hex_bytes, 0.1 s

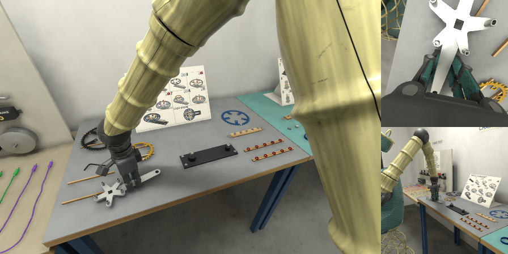R -208 509 366, 0 100 0, -54 0 84, 29. Base. Camera 1383, 0 59 81, 100 0 0

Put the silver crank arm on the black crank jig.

800802792800800800FFF800800800
